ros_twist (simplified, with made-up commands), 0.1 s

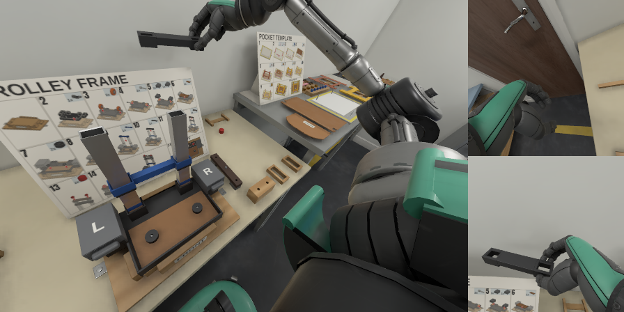R 621 -336 1110, 37 50 -78, 93 -26 27, 24, tips 16 27 124, 23 66 125, 6 66 125, -10 44 56, -22 42 51. L 391 497 929, 0 0 -100, -90 -44 0, 31, tips 15 -24 125, 24 -70 125, 6 -70 125, -10 -40 66, -21 -39 60. Base. Head -42 34. Camera 169 -59 1200, 46 -55 -69, -65 -74 16

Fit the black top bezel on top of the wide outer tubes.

right_twist: {linear: {x: -0.191, y: 0.126, z: 0.043}, angular: {x: -0.05, y: 0.13, z: 0.31}}
right_gripper: {position: 0.009}
right_thumb: {thumb_x: 0.000, thumb_y: 0.000, thumb_z: 0.000}
right_index: {index_x: 0.000, index_y: 0.000, index_z: 0.000}
right_middle: {middle_x: 0.000, middle_y: 0.000, middle_z: 0.000}
right_ring: {ring_x: 0.000, ring_y: 0.000, ring_z: 0.000}
right_little: {little_x: 0.000, little_y: 0.000, little_z: 0.000}
left_twist: {linear: {x: 0.000, y: 0.000, z: 0.000}, angular: {x: 0.00, y: 0.00, z: 0.00}}
left_gripper: {position: 0.031}
left_thumb: {thumb_x: 0.000, thumb_y: 0.000, thumb_z: 0.000}
left_index: {index_x: 0.000, index_y: 0.000, index_z: 0.000}
left_middle: {middle_x: 0.000, middle_y: 0.000, middle_z: 0.000}
left_ring: {ring_x: 0.000, ring_y: 0.000, ring_z: 0.000}
left_little: {little_x: 0.000, little_y: 0.000, little_z: 0.000}
cmd_vel: {linear: {x: 0.000, y: 0.000}, angular: {z: 0.00}}
head: {pan: 0.00, tilt: 0.00}
